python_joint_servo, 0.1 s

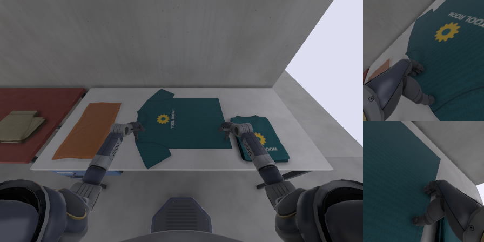R joints 55 34 -69 67 27 -45 7, 570 -299 816, 0 0 -100, 100 0 0, 80, tips 15 0 124, 21 94 125, 4 94 125, -12 95 122, -27 92 108. L joints 54 32 -65 67 26 -46 5, 570 300 816, 0 0 -100, -100 0 0, 80, tips 15 1 124, 21 -94 126, 4 -94 125, -12 -95 122, -28 -96 107. Torso joints 681. Base. Head 0 52. Camera 108 0 1536, 62 0 -78, 0 -100 0
right.servo_j([0.961, 0.587, -1.201, 1.173, 0.473, -0.784, 0.123])
right.gripper.move(0.080)
right.move_thumb(0.015, 0.000, 0.124)
right.move_index(0.021, 0.094, 0.125)
right.move_middle(0.004, 0.094, 0.125)
right.move_ring(-0.012, 0.095, 0.122)
right.move_little(-0.027, 0.092, 0.108)
left.servo_j([0.938, 0.558, -1.134, 1.172, 0.451, -0.798, 0.085])
left.gripper.move(0.080)
left.move_thumb(0.015, 0.001, 0.124)
left.move_index(0.021, -0.094, 0.126)
left.move_middle(0.004, -0.094, 0.125)
left.move_ring(-0.012, -0.095, 0.122)
left.move_little(-0.028, -0.096, 0.107)
torso.move(0.681)
base.move(0.000, 0.000, 0.000)
head.move(0.000, 0.900)

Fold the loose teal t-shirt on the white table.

right.servo_j([0.959, 0.588, -1.200, 1.169, 0.475, -0.784, 0.123])
right.gripper.move(0.074)
right.move_thumb(0.015, 0.005, 0.124)
right.move_index(0.021, 0.089, 0.125)
right.move_middle(0.004, 0.090, 0.125)
right.move_ring(-0.012, 0.091, 0.122)
right.move_little(-0.027, 0.087, 0.109)
left.servo_j([0.935, 0.560, -1.133, 1.167, 0.453, -0.798, 0.084])
left.gripper.move(0.075)
left.move_thumb(0.015, -0.003, 0.124)
left.move_index(0.021, -0.091, 0.126)
left.move_middle(0.004, -0.090, 0.125)
left.move_ring(-0.012, -0.091, 0.122)
left.move_little(-0.027, -0.094, 0.108)
head.move(-0.002, 0.900)
